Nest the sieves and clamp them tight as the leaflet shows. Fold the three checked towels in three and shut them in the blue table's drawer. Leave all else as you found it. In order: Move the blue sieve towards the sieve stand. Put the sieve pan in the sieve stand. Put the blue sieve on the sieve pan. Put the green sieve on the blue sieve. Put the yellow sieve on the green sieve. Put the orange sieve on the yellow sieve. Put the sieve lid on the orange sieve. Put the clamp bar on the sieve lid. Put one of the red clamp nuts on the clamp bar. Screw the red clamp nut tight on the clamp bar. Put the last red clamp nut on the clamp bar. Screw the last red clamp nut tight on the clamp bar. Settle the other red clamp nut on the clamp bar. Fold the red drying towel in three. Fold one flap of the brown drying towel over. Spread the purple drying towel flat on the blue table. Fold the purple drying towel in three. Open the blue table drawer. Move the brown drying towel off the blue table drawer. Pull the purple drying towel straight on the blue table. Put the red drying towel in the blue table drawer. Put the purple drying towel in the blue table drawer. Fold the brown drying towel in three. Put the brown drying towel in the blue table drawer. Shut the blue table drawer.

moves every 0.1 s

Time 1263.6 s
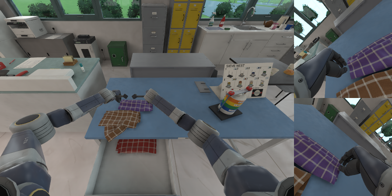C544 R504650397500599517500483599004t515537624i521556625m504556625r488557622l472558609e559604304 L447650397500599517500517401003t515462624i521444626m504444625r487444622l473442610e404585298 E500544

hold
hold
L501499498
L501500500
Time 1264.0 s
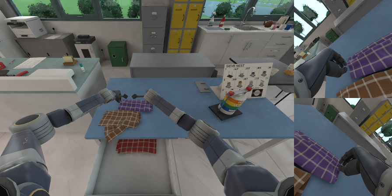C544 R504649397500598517500483598004t515537624i521556625m504556625r488557622l472558609e559605304 L447649397500599517500517401003t515462624i521444626m504444625r487444622l473442610e404585298 E500544

R501503499 L501503500499500500500
R501507498499500500500 L501506501
R500512497497500500500 L501511502498500500500
R500516497496500500500 L501516504497500500500
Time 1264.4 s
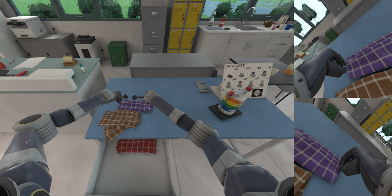C544 R504653397500599515500485599004t515537624i521556625m504556625r488557622l472558609e558605304 L448653398500599515500515401003t515462624i521444626m504444625r487444622l473442610e406586299 E500544

R501519497496500501500 L501519505496500500500
R502521497496500501500 L502519504496500500500
R501518498 L502517503497500500500
R501515498499500500500 L502515502
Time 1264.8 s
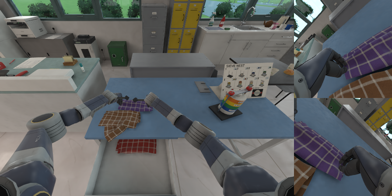C544 R504661396500600510500490600004t515537624i521556625m504556625r488557622l472558609e555606303 L448660400500600510500510400003t515462624i521444626m504444625r487444622l473442610e412589302 E500544

R501512498499500500500 L501513500499500501500
R501509498 L500510499
R501507498 L500507499
R501505499 L501505499e505500503
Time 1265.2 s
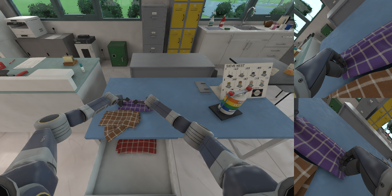C544 R504666396500600509500491600003t515538624i521556625m504556625r488557622l472558609e554606303 L448666401500600508500508400003t515462624i521444626m504444625r487444622l473442610e415591303 E500544

R502505499 L501505499
R503506501 L502505500t501501500
R504506503m500500501 L504506502
R506506505 L506506503
